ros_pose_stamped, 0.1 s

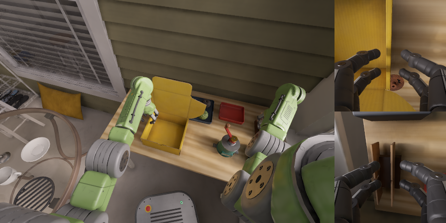R 401 -607 101, -7 -15 -99, 42 89 -17, 32, tips 18 -24 146, 18 24 146, -18 24 146, -18 -24 146. L 543 28 111, 0 0 -100, 44 90 0, 32, tips 18 24 147, 18 -24 147, -18 -24 147, -18 24 147. Base. Camera 104 -13 803, 56 -9 -82, -15 -99 0
right_pose: {position: {x: 0.4011, y: -0.6072, z: 0.1010}, orientation: {x: -0.218, y: -0.973, z: 0.081, w: 0.018}}
right_gripper: {position: 0.0317}
right_thumb: {thumb_x: 0.0184, thumb_y: -0.0238, thumb_z: 0.1464}
right_index: {index_x: 0.0184, index_y: 0.0239, index_z: 0.1464}
right_middle: {middle_x: -0.0184, middle_y: 0.0239, middle_z: 0.1464}
right_ring: {ring_x: -0.0184, ring_y: -0.0240, ring_z: 0.1464}
left_pose: {position: {x: 0.5433, y: 0.0281, z: 0.1113}, orientation: {x: -0.227, y: -0.974, z: -0.002, w: 0.002}}
left_gripper: {position: 0.0321}
left_thumb: {thumb_x: 0.0184, thumb_y: 0.0242, thumb_z: 0.1466}
left_index: {index_x: 0.0184, index_y: -0.0239, index_z: 0.1465}
left_middle: {middle_x: -0.0184, middle_y: -0.0239, middle_z: 0.1465}
left_ring: {ring_x: -0.0184, ring_y: 0.0239, ring_z: 0.1465}
base: {forward: 0.0000, left: 0.0000, turn_left: 0.000}

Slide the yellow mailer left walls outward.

right_pose: {position: {x: 0.4015, y: -0.6073, z: 0.1010}, orientation: {x: -0.218, y: -0.973, z: 0.081, w: 0.018}}
right_gripper: {position: 0.0320}
right_index: {index_x: 0.0184, index_y: 0.0242, index_z: 0.1465}
right_middle: {middle_x: -0.0184, middle_y: 0.0242, middle_z: 0.1465}
right_ring: {ring_x: -0.0184, ring_y: -0.0242, ring_z: 0.1465}
left_pose: {position: {x: 0.5443, y: 0.0261, z: 0.0885}, orientation: {x: -0.229, y: -0.973, z: -0.001, w: 0.000}}
left_gripper: {position: 0.0319}
left_thumb: {thumb_x: 0.0184, thumb_y: 0.0244, thumb_z: 0.1464}
left_index: {index_x: 0.0184, index_y: -0.0236, index_z: 0.1466}
left_middle: {middle_x: -0.0184, middle_y: -0.0236, middle_z: 0.1466}
left_ring: {ring_x: -0.0184, ring_y: 0.0236, ring_z: 0.1466}
base: {forward: -0.0001, left: 0.0002, turn_left: 0.000}
